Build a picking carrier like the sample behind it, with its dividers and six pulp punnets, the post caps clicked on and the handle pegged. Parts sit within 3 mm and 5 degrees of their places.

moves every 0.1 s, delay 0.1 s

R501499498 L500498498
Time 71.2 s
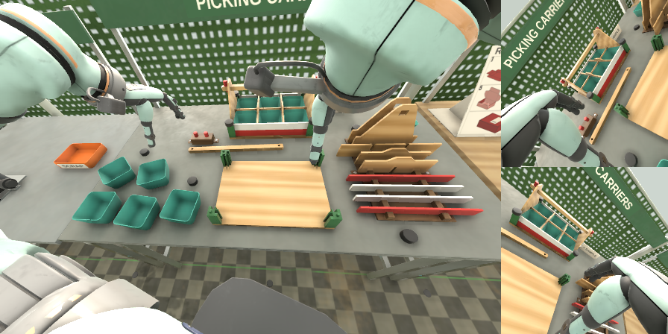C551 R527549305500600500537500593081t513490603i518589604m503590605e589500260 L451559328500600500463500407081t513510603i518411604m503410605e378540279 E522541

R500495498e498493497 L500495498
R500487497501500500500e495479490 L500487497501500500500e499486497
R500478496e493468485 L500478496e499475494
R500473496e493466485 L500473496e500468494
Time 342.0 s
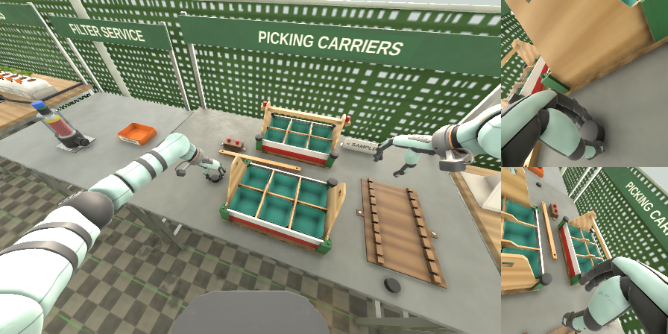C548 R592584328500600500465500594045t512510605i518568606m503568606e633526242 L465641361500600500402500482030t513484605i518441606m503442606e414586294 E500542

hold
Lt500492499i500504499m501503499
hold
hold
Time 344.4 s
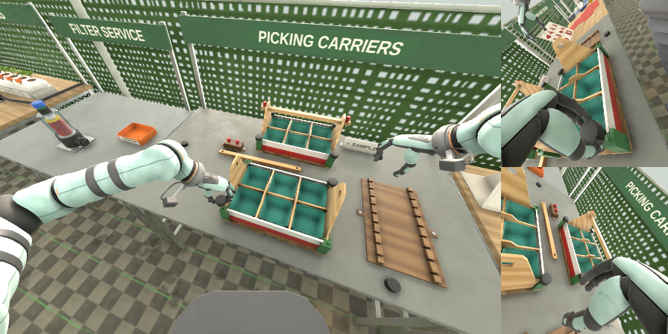C548 R592584328500600500465500594045t512510605i518568606m503568606e633526242 L480616319501600500402501482028t513483605i518441605m503442606e392576283 E500542

L499510499
L500502499
hold
hold
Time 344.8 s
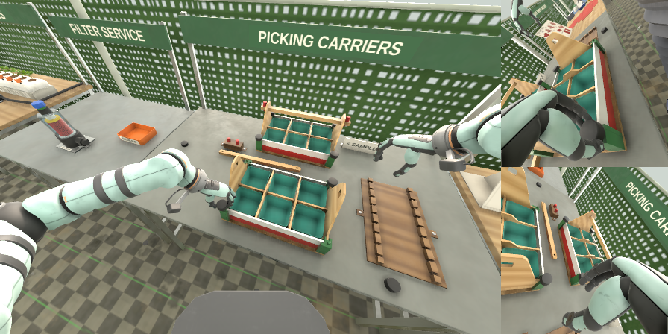C548 R592584328500600500465500594045t512510605i518568606m503568606e633526242 L480619319501600500402501482028t513483605i518441605m503442606e392578283 E500542

L500501500501499499500t500491498i500505499
L500504501501499498500t501486497i500508498m500505498
L499504500t501484496i500509498m500506498
L499503499t501484496i500510498
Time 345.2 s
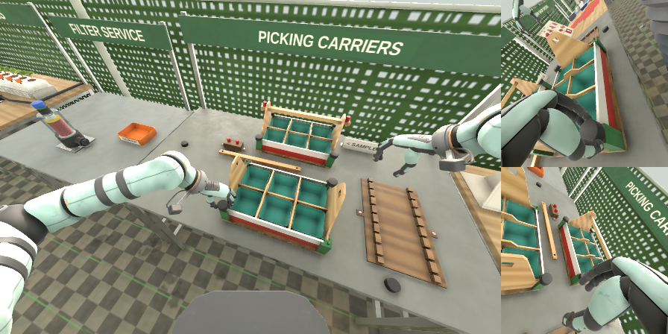C548 R592584328500600500465500594045t512510605i518568606m503568606e633526242 L480621319502600501402502481027t513482604i518442605m503442605e392579282 E500542

L500502499
L500502499
L500502499
L500502499
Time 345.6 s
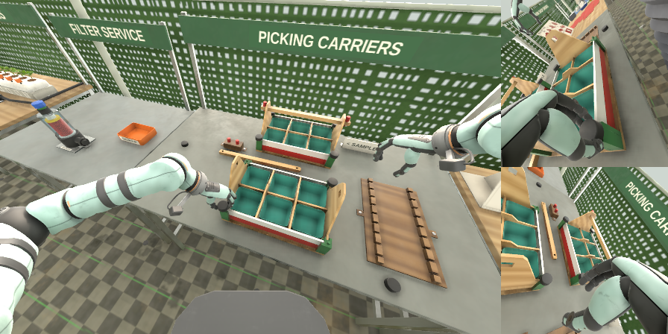C548 R592584328500600500465500594045t512510605i518568606m503568606e633526242 L480622319502600501402502481026t513482604i518442605m503442605e393580281 E500542

hold
hold
L500499499
hold
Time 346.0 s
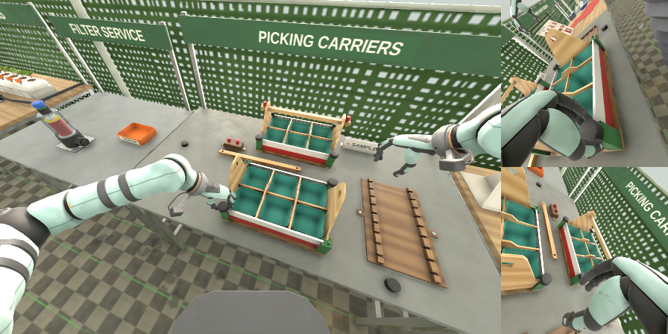C548 R592584328500600500465500594045t512510605i518568606m503568606e633526242 L480623319502600501402502481026t513482604i518442605m503442605e393580281 E500542

Lt500488498i499507499m500504499
Lt500496500i500502500m500501500
Lt500501500i500499500m500499500
Li500499500m500499500
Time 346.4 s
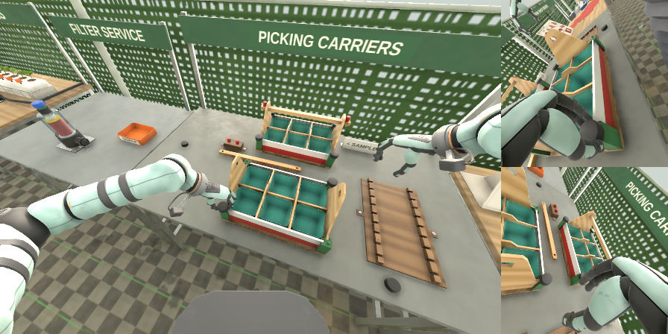C548 R592584328500600500465500594045t512510605i518568606m503568606e633526242 L480623319502600501402502481029t513483605i518442606m503442606e393581281 E500542

Lt500501500i500498500m500498500
Lt500501500i500497500m500497500
Lt500505500i500493500m500493500
Lt500505500m500493500
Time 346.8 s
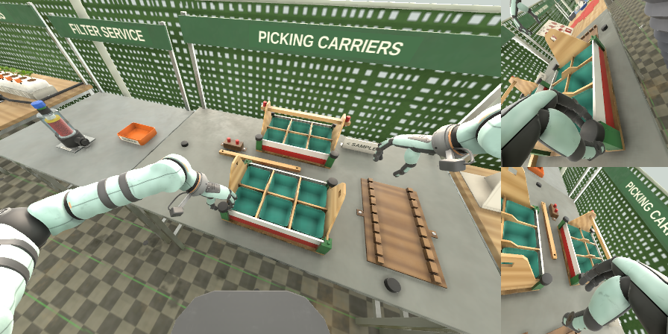C548 R592584328500600500465500594045t512510605i518568606m503568606e633526242 L480623319502600501402502481035t513485605i518438606m503438606e393581281 E500542

Lt500503500
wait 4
Li499500500
L499498499
L499493499500500501500
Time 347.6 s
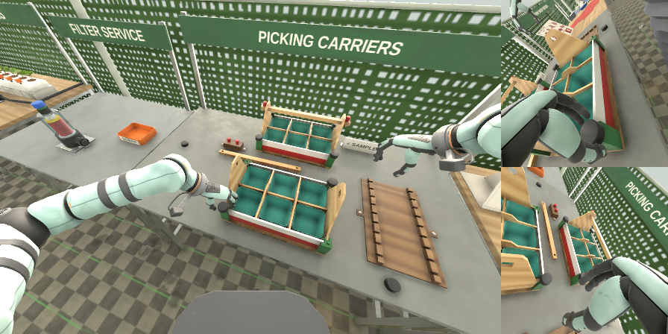C548 R592584328500600500465500594045t512510605i518568606m503568606e633526242 L480623319502600501402502481042t513489605i518434606m503433606e392580281 E500542

L498489499
L493490498499500501500
L487492497
L485496496
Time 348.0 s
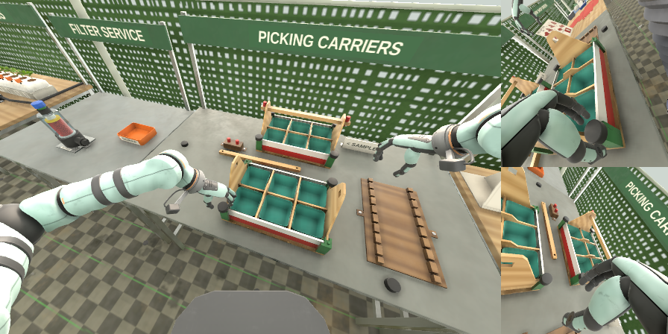C548 R591584328500600500465500594045t512510605i518568606m503568606e633526242 L477619318501600500402501481042t513489605i517434606m503433606e390577281 E500542

L485500496
L490504497
L496507499
L499509500m501500500
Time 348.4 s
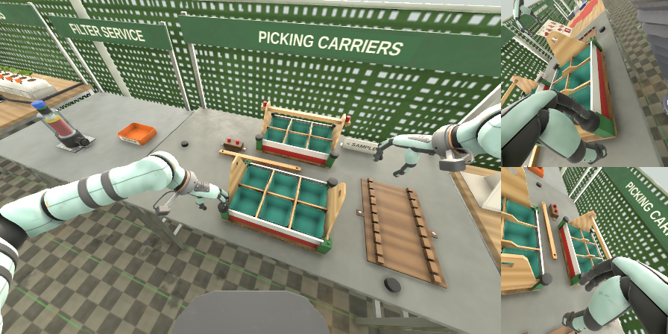C548 R592584328500600500465500594045t512510605i518568606m503568606e633526242 L474620318501600501402501481042t513489605i518434606m503433605e388577278 E500542

L499512499
L498514500500500502500i500499500
L498516500
Li500497501
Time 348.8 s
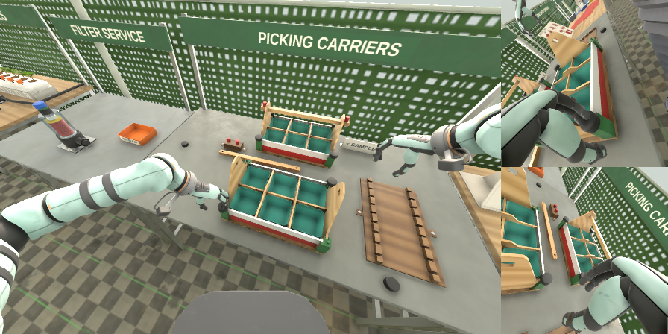C548 R591584329500600500465500594045t512510605i518568606m503568606e633527244 L474621319503600501402503481041t513489605i518436604m504435604e387578279 E500542

hold
L497510499
L497504499i501495502m500497502e503503502
L500499500e504501504
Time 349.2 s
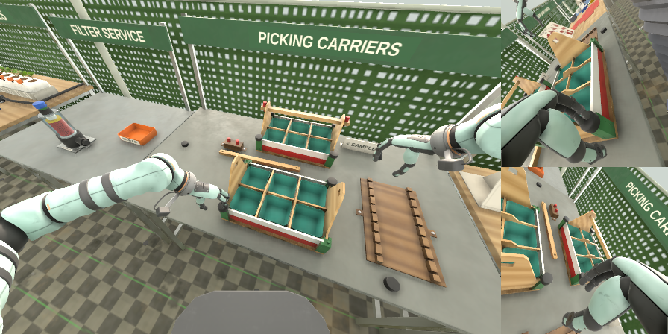C548 R592584329500600500465500594045t512510605i518568606m503568606e633526243 L474620318503600501402503481042t513489605i518434605m504433605e387578278 E500542

L504495500
L511495501i500496500
L515497502i499500500
L513501501i499502499m500501499
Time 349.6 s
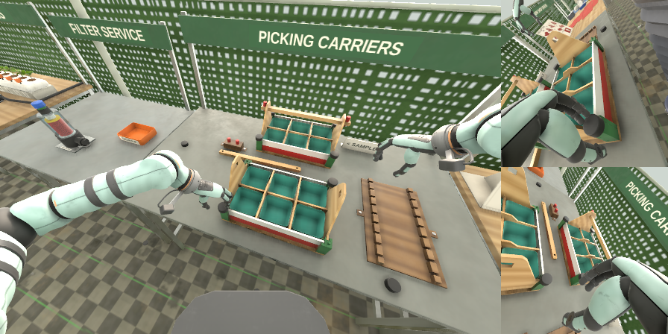C548 R592584328501600500465500594045t512510605i518568606m503568606e633526242 L478619319500600501402500481044t513489605i518431606m504432606e391578281 E500542

L508506500
L503508500
L500508499
L500505499
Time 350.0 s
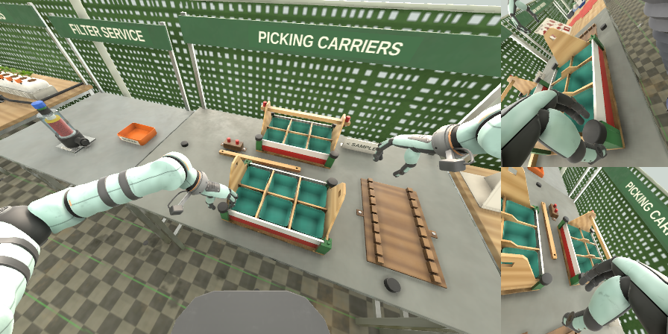C548 R592584328500600500465500594045t512510605i518568606m503568606e633526242 L480623319500600500402500481043t513489605i517433605m504433605e393581282 E500542

hold
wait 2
Lt500495500i500505500m500505500
hold
Lt500495500i500505500m500505500
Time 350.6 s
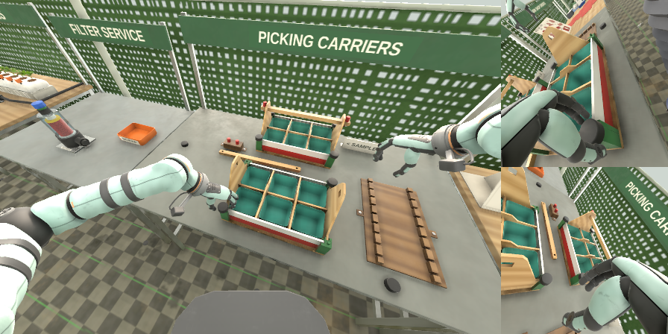C548 R592584328500600500465500594045t512510605i518568606m503568606e633526242 L480624319500600501402500481038t513487605i517435605m504436605e393581282 E500542

Lt500495500i500505500m500505500
Lt500495500i500505500m500505500
Lt499500500i500505500m500505500
Lt500499500i500501500m499500500
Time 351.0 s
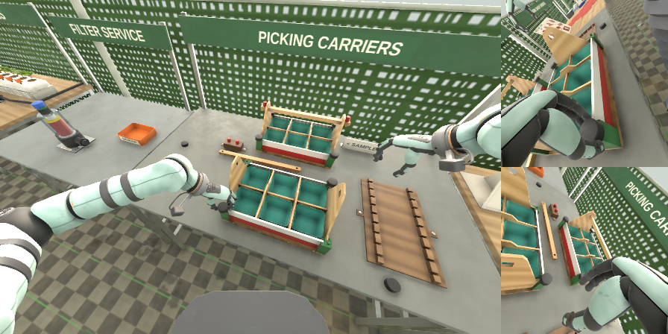C548 R592584328500600500465500594045t512510605i518568606m503568606e633526242 L480623319500600501402500481030t513483605i518441606m504442606e393581282 E500542

Lt500488498i500506499m500503499
Lt502477494i500512497m500506498
Lt503471490i500517495m501508497
Lm500508497
Lt502476492m500509497
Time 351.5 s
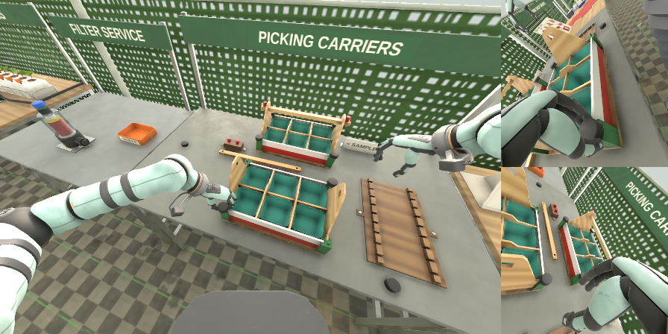C548 R592584328501600500465500594045t512510605i518568606m503568606e633526242 L480624319500600501402500481025t514480605i519442605m503442605e393581281 E500542

Lt501481494i498513496m500508497
Lt501478493i498515495m501509497
Lt501480494i499513496m501507498
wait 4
L499496499
L499495499
L500494499t501479493i499514496m500508497
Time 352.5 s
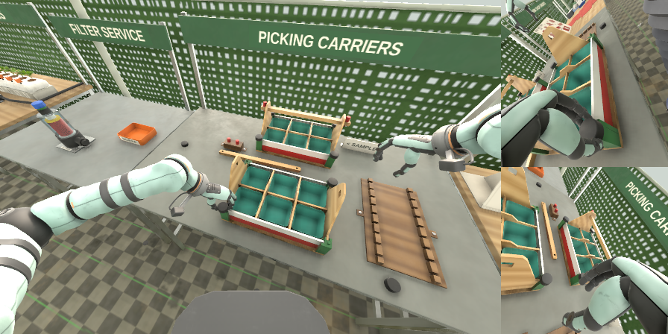C548 R592584328500600500465500594045t512510605i518568606m503568606e633526242 L480623319500600501402500481026t513480605i519442605m504442605e393581281 E500542

Lt502476492i498516495m500509497
Lt502474491i498517495m500510497
Lt502473490i499518494m500510496
hold
Lm501510496
Lt501486497i499509498m501505499
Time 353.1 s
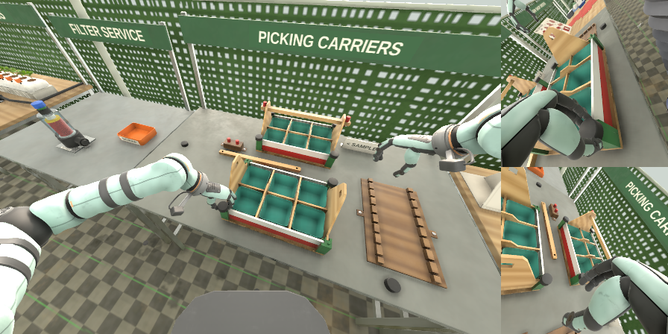C548 R592584328500600500465500594045t512510605i518568606m503568606e633526242 L480623319500600501402500481025t513480604i518442605m503442605e393581282 E500542

L499498499t500501500i499500500m500500501
L499499498i499499500m500499500
L500499498t500501500i500499500m500499500
L500499499t500501500i500499500m500498499
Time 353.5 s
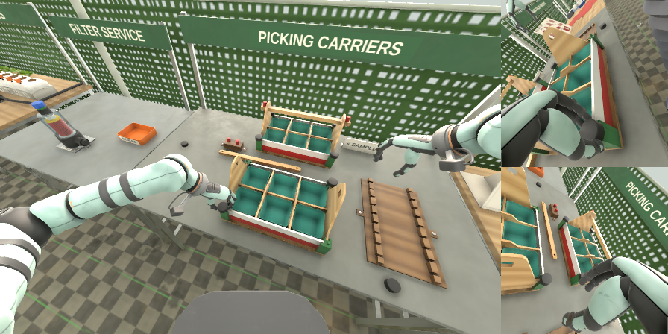C548 R592584328500600500465500594045t512510605i518568606m503568606e633526242 L480623319500600501402500481030t513483605i518440606m503440606e393581281 E500542

L499499499t500502500i500498500m500497500
Lt500507499i500492499m500492499
Li500493500
Lt500504500
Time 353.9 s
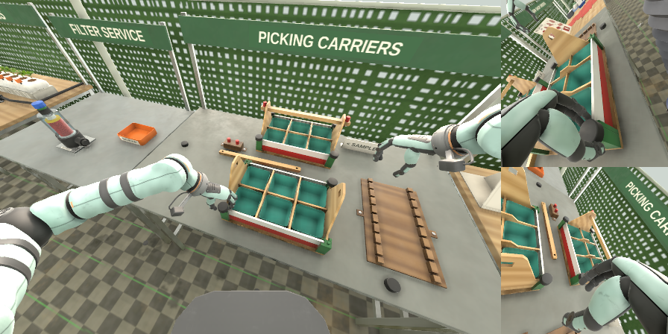C548 R592584328500600500465500594045t512510605i518568606m503568606e633526242 L480623319500600501402500481042t513488604i518434605m503434605e393581282 E500542

hold
hold
hold
L500491499
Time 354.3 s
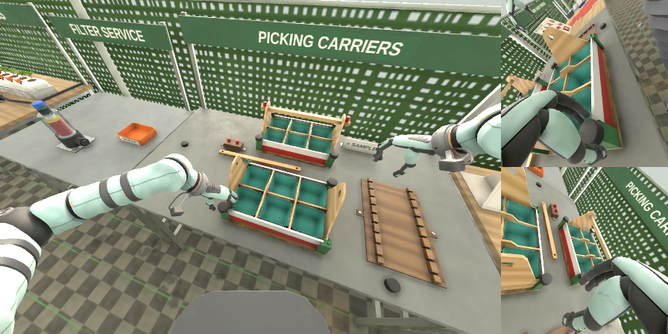C548 R592584328500600500465500594045t512510605i518568606m503568606e633526242 L480623319500600501402500481045t513489605i518432606m503432605e393581282 E500542

L499482499
L497474499500499500500
L493469500500497500500
L481471501500492500500
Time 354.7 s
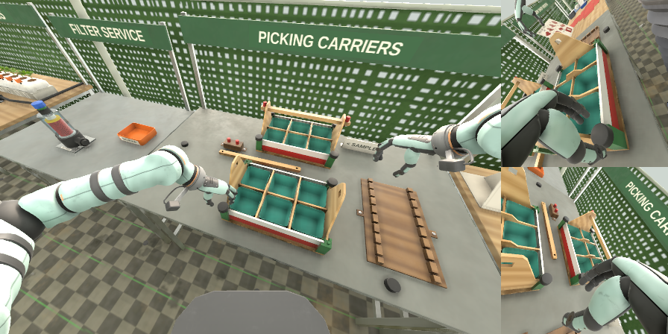C548 R592584328500600500465500594045t512510605i518568606m503568606e633526242 L479613319500600501402500479045t513489605i518432606m503432605e391574283 E500542

L468476503500487500500
L461481504500484500500
L459483504500482500500
L458483504500482500500
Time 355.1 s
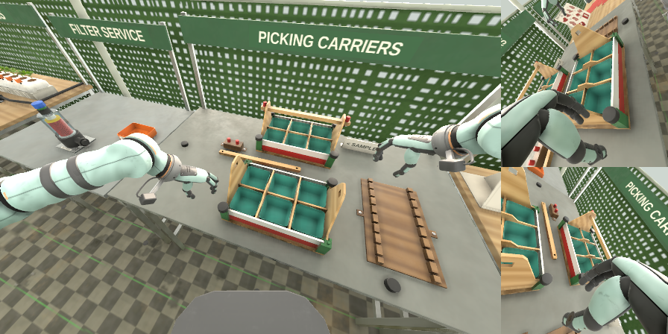C548 R592584328500600500465500594045t512510605i518568606m503568606e633526242 L463604321500600501410500456045t513489605i518432606m503432605e380564273 E500542

L458483505500482500500
L459483505499482500500
L459483505499482500500
L459483505500482500500
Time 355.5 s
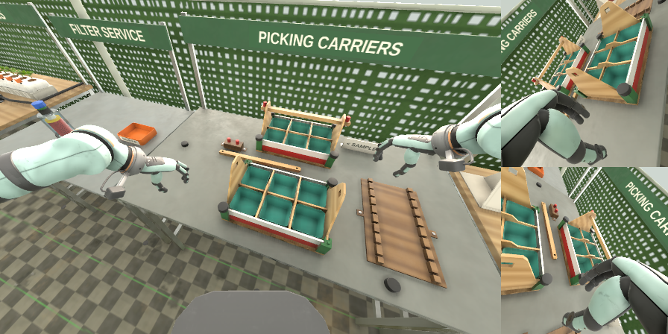C548 R592584328500600500465500594045t512510605i518568606m503568606e633526242 L444597324500600500426500433045t513489605i518432606m503432605e372551260 E500542

L459483504500482500500
L459483504500482501500
L459483504500482501500
L459483504500482500500
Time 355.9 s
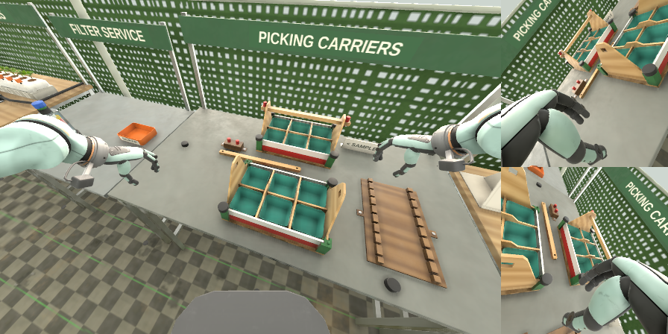C548 R592584328500600500465500594045t512510605i518568606m503568606e633526242 L426590326500600500447500415045t513489605i518432606m503432605e370538248 E500542

L461484504500483500500
L470487503500487500500
L480491502500492501500
L490495501500496501500
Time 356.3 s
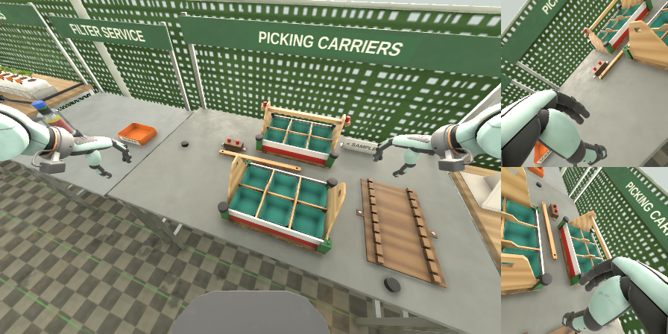C548 R592584328500600500465500594045t512510605i518568606m503568606e633526243 L412585328500600500465500406045t513489605i518432606m503432605e371529241 E500542

hold
hold
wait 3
L501499498
hold
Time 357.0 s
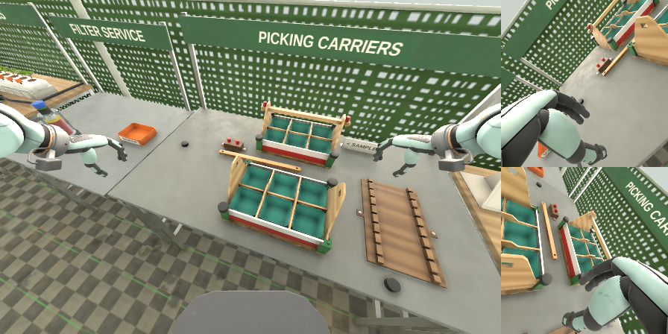C548 R592584328501600500465500594045t512510605i518568606m503568606e633526243 L412584328500600500466500406045t513489605i518432606m503432605e371529241 E500542

hold
hold
B499500496
B496501484
